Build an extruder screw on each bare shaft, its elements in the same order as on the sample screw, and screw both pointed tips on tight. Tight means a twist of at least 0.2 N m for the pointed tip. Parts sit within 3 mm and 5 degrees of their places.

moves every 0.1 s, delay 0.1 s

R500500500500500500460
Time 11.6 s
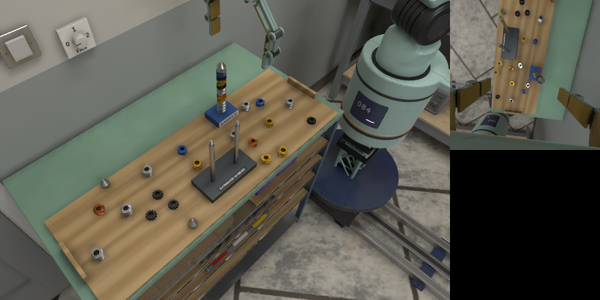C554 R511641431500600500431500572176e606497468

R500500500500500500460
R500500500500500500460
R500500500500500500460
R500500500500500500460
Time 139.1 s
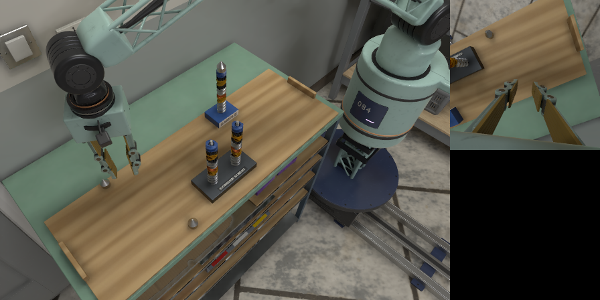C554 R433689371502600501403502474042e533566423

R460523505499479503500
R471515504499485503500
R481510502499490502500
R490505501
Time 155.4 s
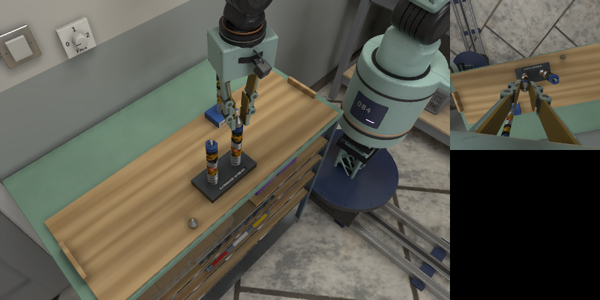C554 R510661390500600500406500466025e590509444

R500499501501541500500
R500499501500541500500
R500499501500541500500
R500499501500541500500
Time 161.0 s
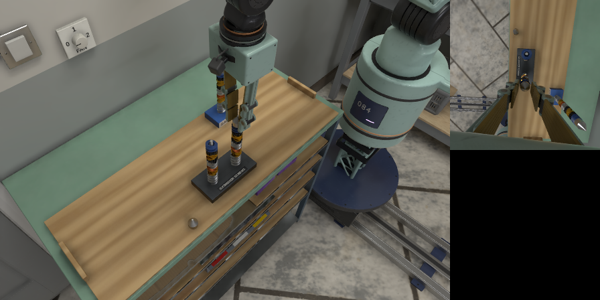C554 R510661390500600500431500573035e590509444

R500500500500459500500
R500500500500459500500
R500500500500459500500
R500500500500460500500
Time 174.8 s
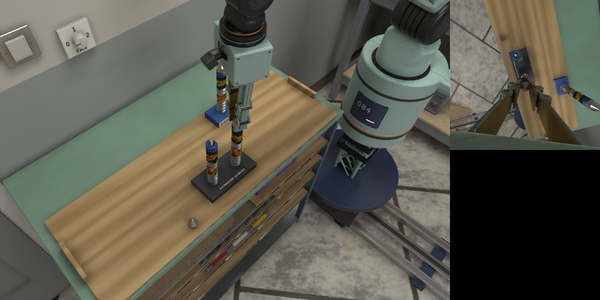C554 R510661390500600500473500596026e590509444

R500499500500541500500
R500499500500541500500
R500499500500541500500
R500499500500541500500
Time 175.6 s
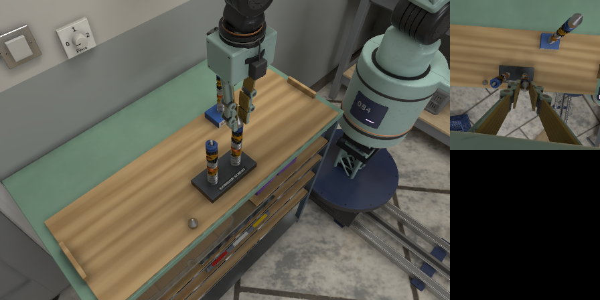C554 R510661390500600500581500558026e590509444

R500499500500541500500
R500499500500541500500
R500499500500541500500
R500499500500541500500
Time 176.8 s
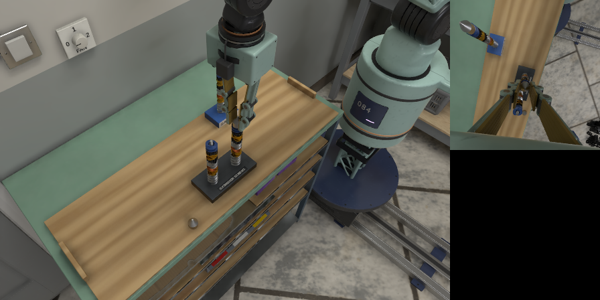C554 R510661390500600500578500437026e590509444

hold
hold
R500501500500492500500
R500501500500476500500
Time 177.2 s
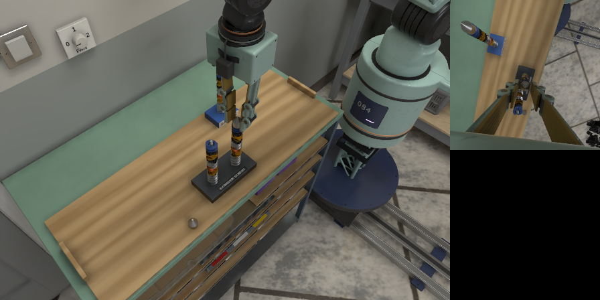C554 R510661390500600500579500438035e590509444

R500501500500464500500
R500500500500459500500
R500500500500459500500
R500500500500459500500
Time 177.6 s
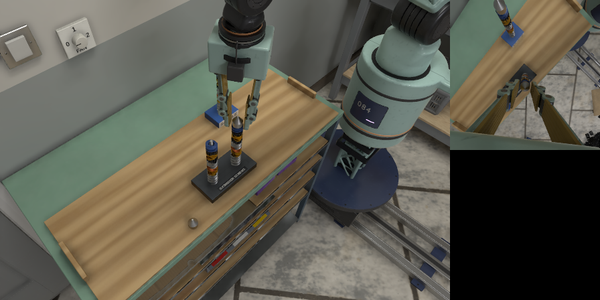C554 R510661390500600500599500486035e590509444

R500500500500459500500
R500500500500459500500
R500500500500459500500
R500500500500460500500
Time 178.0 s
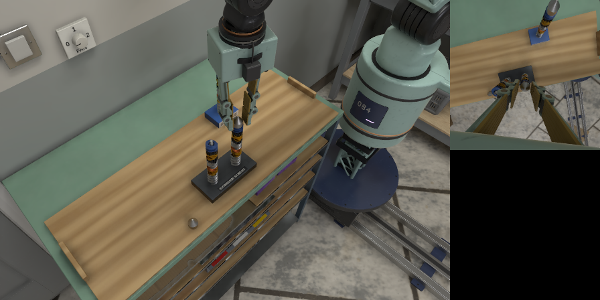C554 R510661390500600500589500545035e590509444

R500500500500460500500
R500500500500459500500
R500500500500459500500
R500500500500459500500
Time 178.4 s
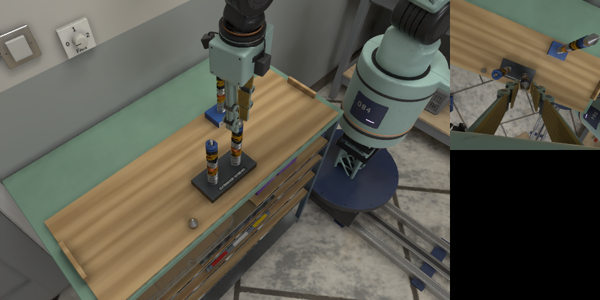C554 R510661390500600500547500588035e590509444

R500500500500459500500
R500500500500460500500
R500500500500460500500
R500500500500459500500
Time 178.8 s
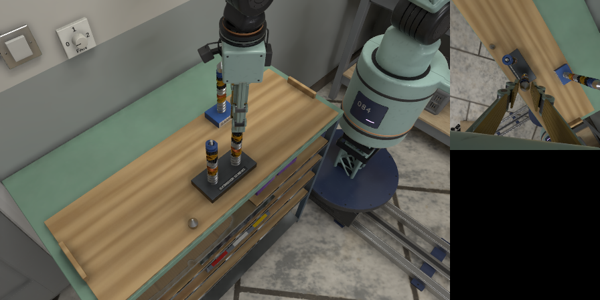C554 R510661390500600500489500599035e590509444

R500500500500459500500
R500500500500459500500
R500500500500459500500
R500500500500459500500
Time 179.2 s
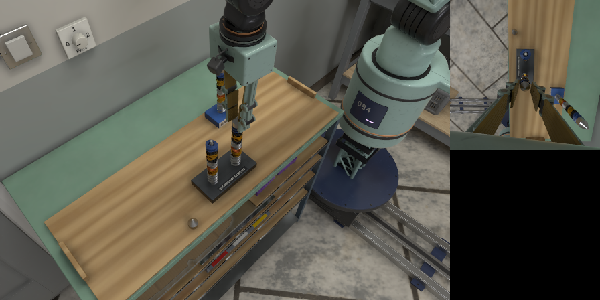C554 R510661390500600500434500575035e590509444

R500500500500459500500
R500500500500459500500
R500500500500459500500
R500500500500459500500
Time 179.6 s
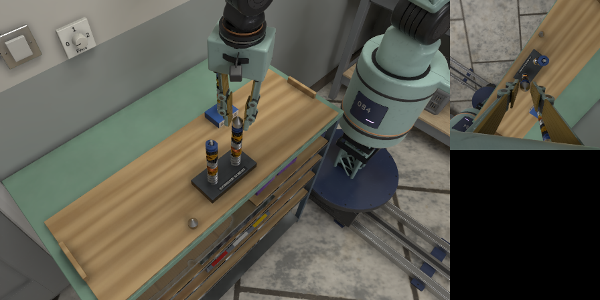C554 R510661390500600500403500523035e590509444

R500500500500460500500
R500500500500459500500
R500500500500459500500
R500500500500459500500
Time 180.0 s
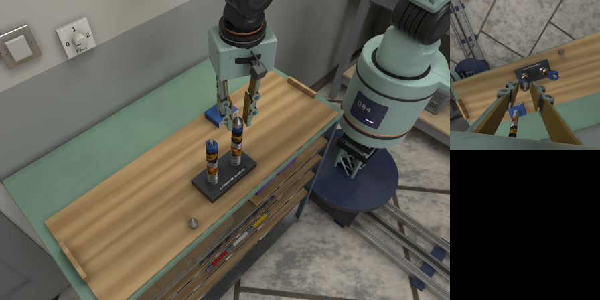C554 R510661390500600500407500463035e590509444

R500500500500459500500
R500499500500460500500
R500500500500460500500
R500500500500459500500
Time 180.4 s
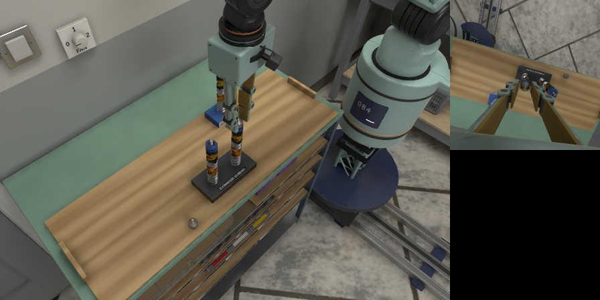C554 R510661390500600500444500417035e590509444

R500500500500459500500
R500500500500459500500
R500500500500459500500
R500500500500459500465
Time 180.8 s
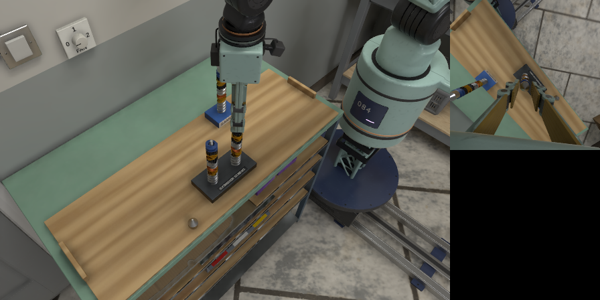C554 R510661390500600500502500400035e590509444

R500500500500470500500
R500500500500486500500
hold
R500500500
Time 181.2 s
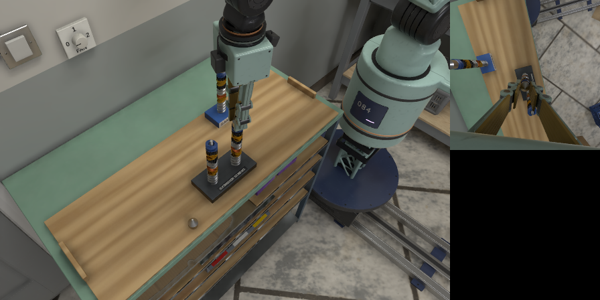C554 R510661390500600500537500407025e590509444

hold
hold
R500500500500511500500
R500500500500527500500
R500500500500538500500
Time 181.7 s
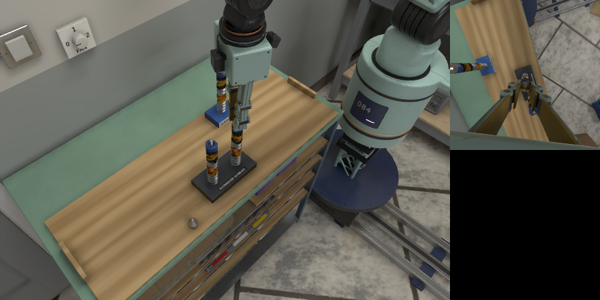C554 R510661390500600500526500403025e590509444

R500500500500541500500
R500500500500541500500
R500500500500541500500
R500500500500541500500
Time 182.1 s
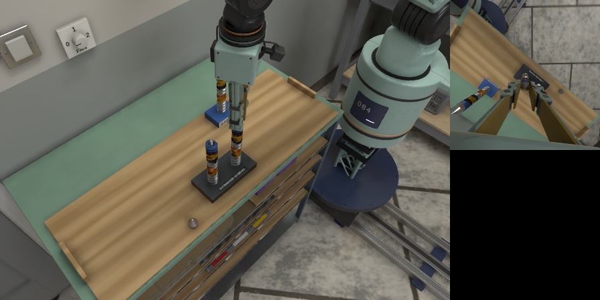C554 R510661390500600500467500406025e590509444

R500500500500541500500
R500500500500541500500
R500500500500541500500
R500500500500542500500
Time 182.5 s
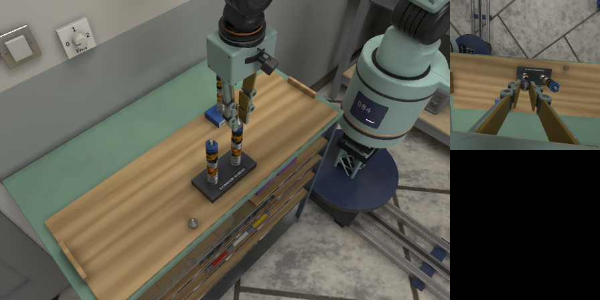C554 R510661390500600500419500441025e590509444

R500500500500542500500
R500500500500542500500
R500500500500542500500
R500500500501541500500
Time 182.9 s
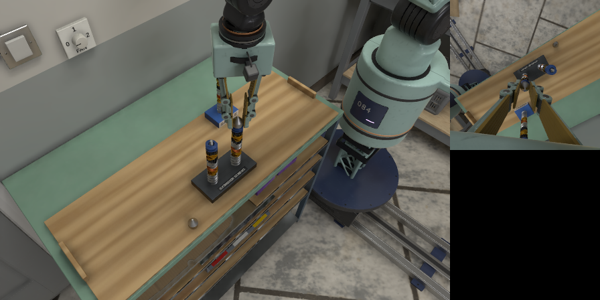C554 R510661390500600500400500499026e590509444

R500500500500541500500
R500500500500541499500
R500500500500542500500
R500500500500542500500
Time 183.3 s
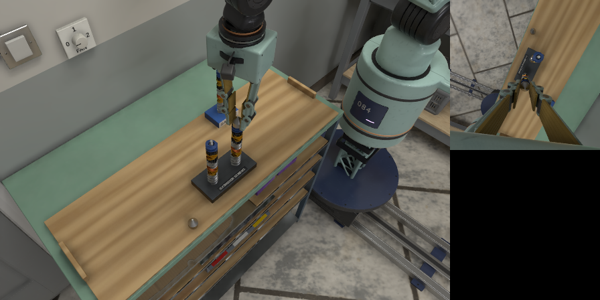C554 R510661390500600500417500556026e590509444

R500500500500542500500
R500500500500541500500
R500500500500541500500
R500499500500541500500
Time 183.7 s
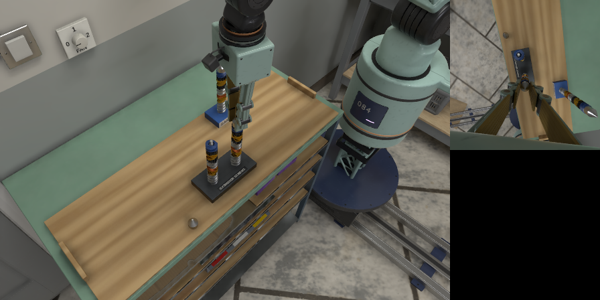C554 R510661390500600500464500593026e590509444

R500500500499542500500
R500500500499542500500
R500500500500542500500
R500500500501541500500
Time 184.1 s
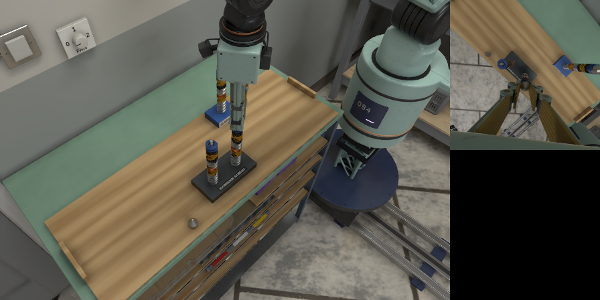C554 R510661390500600500524500597025e590509444

R500500500500542500500
R500500500499542500500
R500500500500542500500
R500499500501541499500
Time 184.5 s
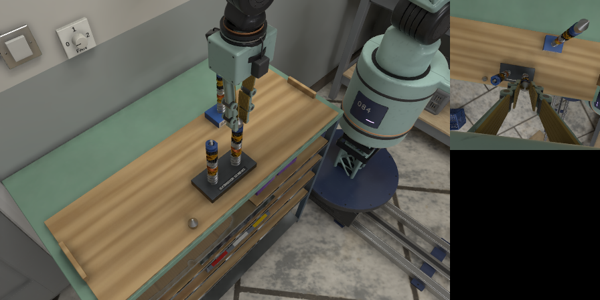C554 R510661390499600499576501565026e590508444

R500500500500541499500
R500500500499542500500
R500500500500542501500
R500500500501542500500
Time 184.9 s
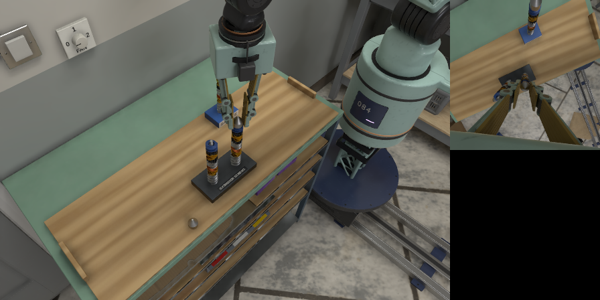C554 R510661390500600499599500511027e590509444

R500500500501541500500
R500500500499542501500
R500500500499541501500
R500500500500528500500
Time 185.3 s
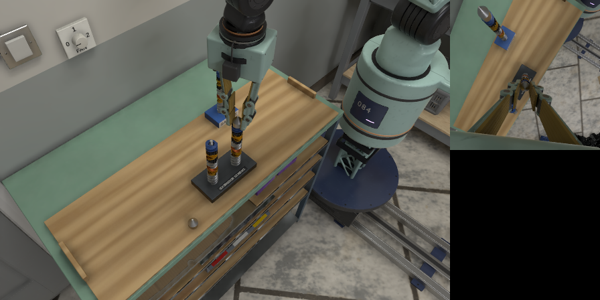C554 R510661390500600500588500452026e590509444

R500500499500512500500
R500500500
hold
hold
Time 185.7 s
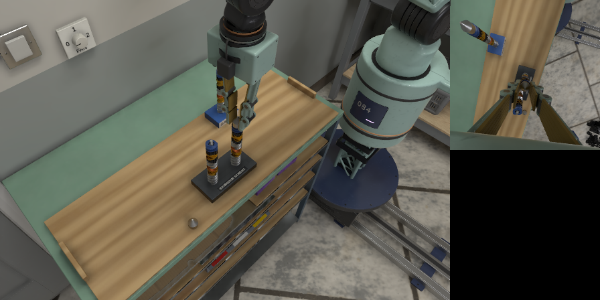C554 R510661390499600500578500438026e590509444

hold
hold
hold
R500501500
hold
hold
R500501500500500499516
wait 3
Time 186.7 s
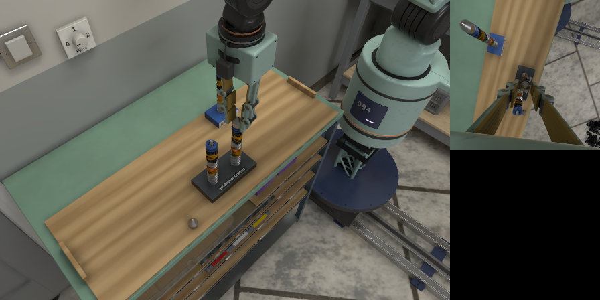C554 R510661390500600500578499438041e590509444

R498498497
R492493490
R485488481
R478484472501500500500
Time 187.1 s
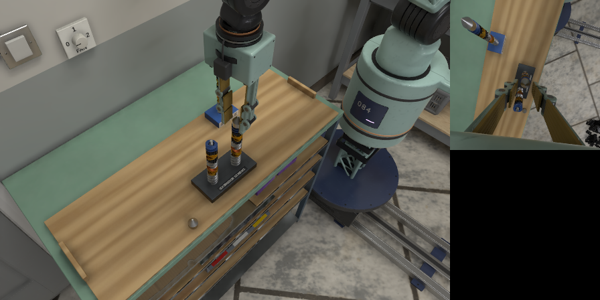C554 R508659387500600499578499438042e589509443

R475485468501498500500
R477491469500491500500
R482498474499482501500
R486504476499471501500
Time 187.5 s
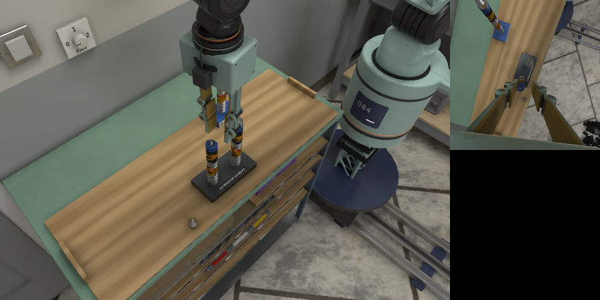C554 R498654375501600501583500445042e583515436

R487508477499464501500
R487510477499461500500
R489511478499460500500
R489511477499461501500
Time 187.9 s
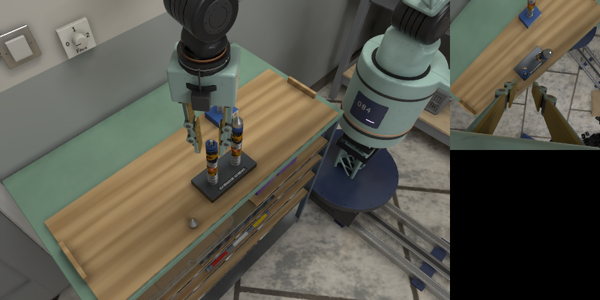C554 R493657365501600501600499494042e577521429

R489513478499461501500
R489514480499461501500
R490516482498461500500
R491516483498461500500
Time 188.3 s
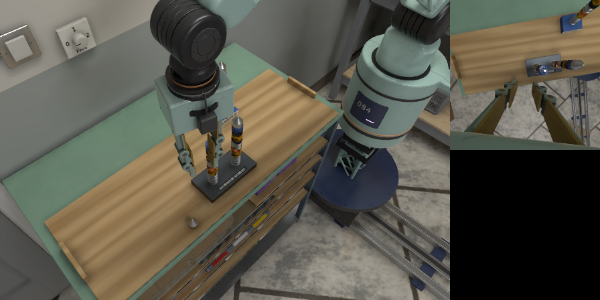C554 R488662356501600501586499550042e572527422

R492518485499461501500
R493519485499461501500
R493522487499462501500
R493523489499462501500
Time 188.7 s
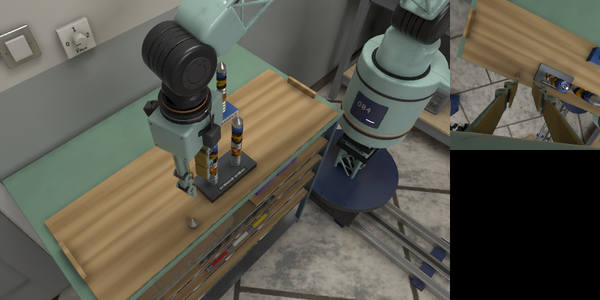C554 R485670349501600501544499590042e567534417

R495524491499461501500
R496525492499461500500
R496527493499461500500
R496528493499461500500
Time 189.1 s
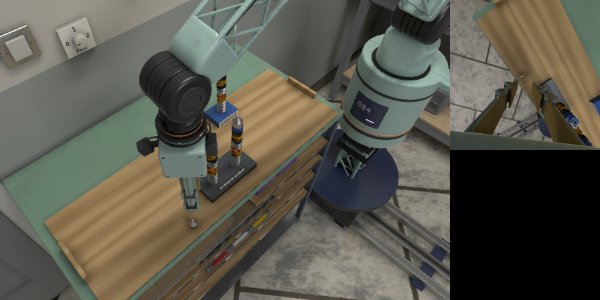C554 R483681346501600501488499599042e563540412

R497528494499465501500
R497529494499472501500
R498526496499482501500
R499522498499491501500
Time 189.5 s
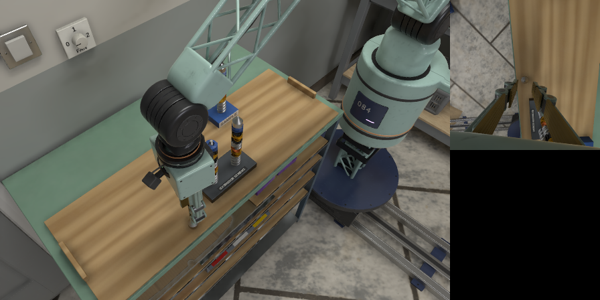C554 R481693343501600500444500583042e559547408

R500515499
hold
R500501500
hold
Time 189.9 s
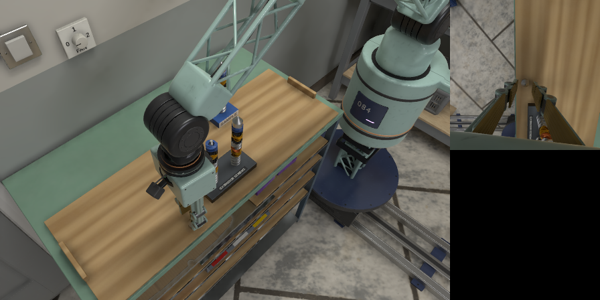C554 R481698343500600500440500580042e557550406

hold
R500507500500493500500
R500513500500487500500
R500520500500490500500
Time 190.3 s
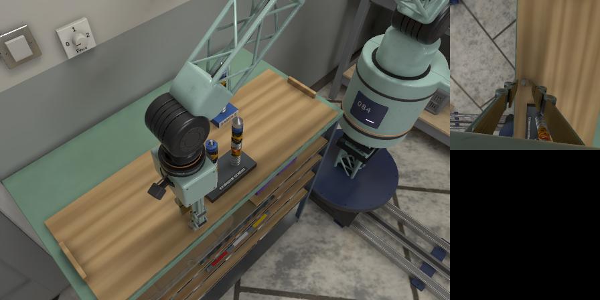C554 R481700343500600500435500576042e557550406

R500521500500496500500
R500517500
R500511500
R500504500
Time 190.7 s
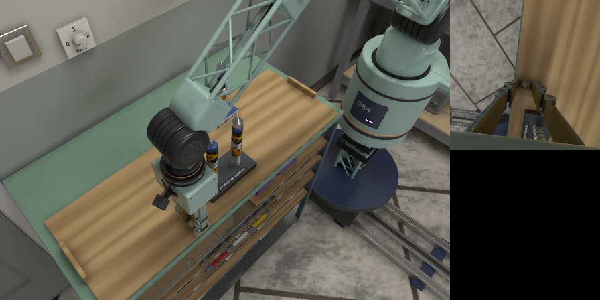C554 R481707343500600500431500572042e555554404

R500502500500500500476
R500501500
hold
hold
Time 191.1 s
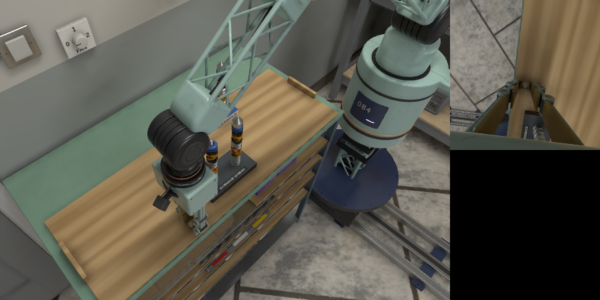C554 R481708343500600500431500572029e554555404

hold
hold
R500498500500499500500
R500490500500489500490
R500480500500478500500
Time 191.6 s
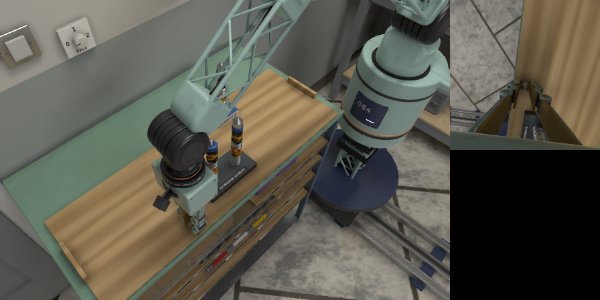C554 R481708343500600500429500571026e554555404

R500471501500469500500
R500468502500465500500
R501467504500463500500
R501468506501462499500
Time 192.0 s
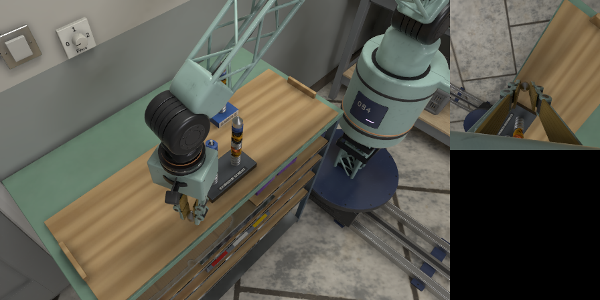C554 R481696343499600499405500531026e558549407

R502468508501462499500
R502468510501462499500
R502468511500463500500
R502468512500463500500
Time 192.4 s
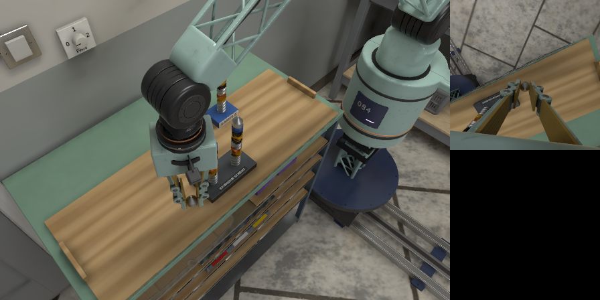C554 R482682347499600500403499475026e562542412

R502465514501463499500
R503461515501464499500
R503462515501465499500
R503467514501464499500
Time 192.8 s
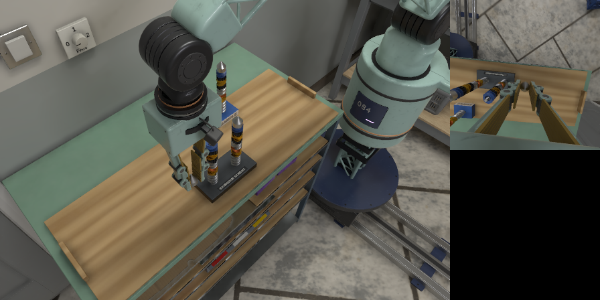C554 R483667353499600499430499429026e567533418

R502476512501463499500
R501481510501462500500
R502487512501463500500
R503492516501464500500
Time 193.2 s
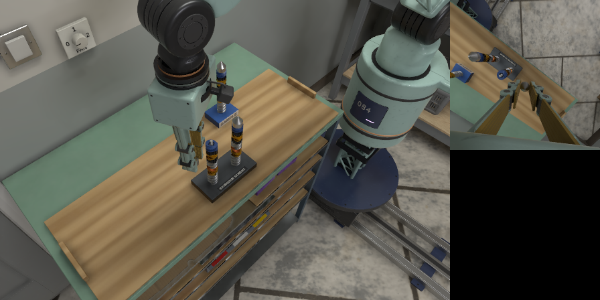C554 R484657358499600500478499402026e571528424

R504497523500465499500
R505499528500467499500
R504501524500475499500
R503501516501484500500
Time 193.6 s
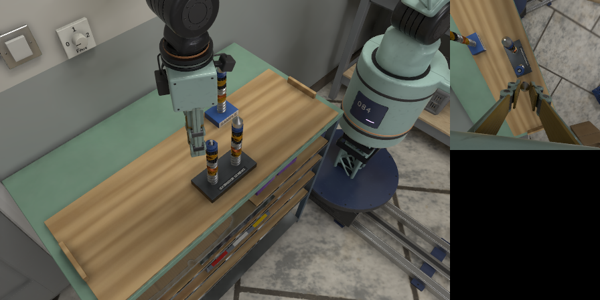C554 R486656368500600499528499404026e573523429

R502501508501492500500
R501501504501497500500
R500500501
hold
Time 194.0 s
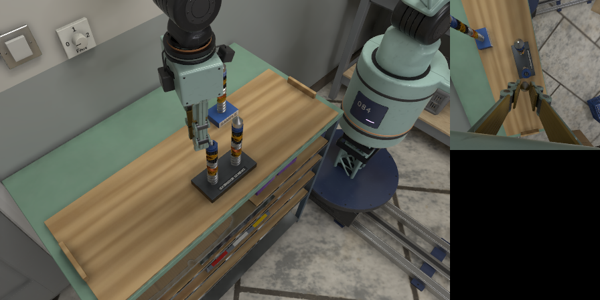C554 R486656371500600500538500407026e574521432

hold
hold
R507500503
R514500506
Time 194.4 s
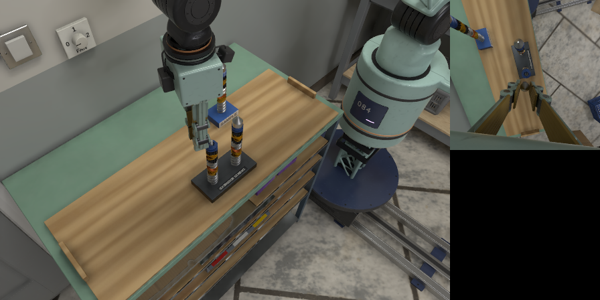C554 R486656371500600500538500407026e574522432

R517500507
R515500506
R510503505
R505505503
